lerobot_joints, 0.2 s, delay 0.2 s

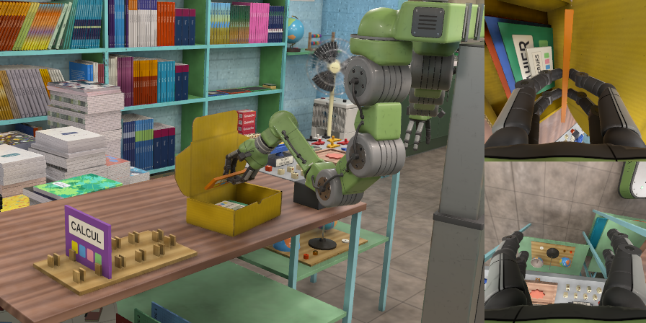R joints 72 65 -9 50 130 134 -31, 276 -784 163, 0 0 -100, 0 100 0, 126, tips 18 -73 147, 18 73 147, -18 73 147, -18 -73 147. L joints -31 -7 43 79 133 90 0, 601 -16 139, 70 -2 -72, 72 -3 70, 4, tips 18 10 146, 18 -10 146, -18 -11 146, -18 9 146. Torso joints 717. Base. Camera -445 1568 675, 52 -82 -25, -84 -55 4
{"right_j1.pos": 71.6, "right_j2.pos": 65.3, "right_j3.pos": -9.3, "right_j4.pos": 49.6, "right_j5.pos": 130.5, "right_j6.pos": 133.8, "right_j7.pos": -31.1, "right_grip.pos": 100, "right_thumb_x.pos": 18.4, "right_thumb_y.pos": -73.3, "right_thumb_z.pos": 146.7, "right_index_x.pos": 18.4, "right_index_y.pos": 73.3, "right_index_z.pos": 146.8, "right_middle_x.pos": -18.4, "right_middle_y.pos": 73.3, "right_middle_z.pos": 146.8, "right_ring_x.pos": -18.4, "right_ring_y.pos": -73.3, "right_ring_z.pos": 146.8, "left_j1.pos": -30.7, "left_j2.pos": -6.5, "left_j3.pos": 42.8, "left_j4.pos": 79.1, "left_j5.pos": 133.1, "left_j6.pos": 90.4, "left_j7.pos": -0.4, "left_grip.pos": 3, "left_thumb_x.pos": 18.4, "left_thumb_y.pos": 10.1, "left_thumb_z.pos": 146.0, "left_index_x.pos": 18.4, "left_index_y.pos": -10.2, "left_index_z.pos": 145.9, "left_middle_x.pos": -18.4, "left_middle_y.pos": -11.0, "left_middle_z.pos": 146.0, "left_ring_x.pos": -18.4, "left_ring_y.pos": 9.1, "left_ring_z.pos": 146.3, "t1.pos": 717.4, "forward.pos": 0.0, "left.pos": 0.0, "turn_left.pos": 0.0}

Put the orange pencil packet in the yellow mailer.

{"right_j1.pos": 68.6, "right_j2.pos": 56.1, "right_j3.pos": -4.1, "right_j4.pos": 61.2, "right_j5.pos": 119.8, "right_j6.pos": 148.8, "right_j7.pos": -44.7, "right_grip.pos": 95, "right_thumb_x.pos": 18.4, "right_thumb_y.pos": -68.3, "right_thumb_z.pos": 146.1, "right_index_x.pos": 18.4, "right_index_y.pos": 68.6, "right_index_z.pos": 146.2, "right_middle_x.pos": -18.4, "right_middle_y.pos": 68.6, "right_middle_z.pos": 146.2, "right_ring_x.pos": -18.4, "right_ring_y.pos": -68.6, "right_ring_z.pos": 146.2, "left_j1.pos": -29.8, "left_j2.pos": -4.1, "left_j3.pos": 36.2, "left_j4.pos": 75.1, "left_j5.pos": 136.6, "left_j6.pos": 80.3, "left_j7.pos": 5.6, "left_grip.pos": 0, "left_thumb_x.pos": 18.4, "left_thumb_y.pos": 1.1, "left_thumb_z.pos": 142.0, "left_index_x.pos": 18.4, "left_index_y.pos": 0.8, "left_index_z.pos": 141.9, "left_middle_x.pos": -18.4, "left_middle_y.pos": 1.4, "left_middle_z.pos": 140.8, "left_ring_x.pos": -18.4, "left_ring_y.pos": -4.9, "left_ring_z.pos": 140.3, "t1.pos": 717.4, "forward.pos": 0.0, "left.pos": 0.1, "turn_left.pos": 0.0}
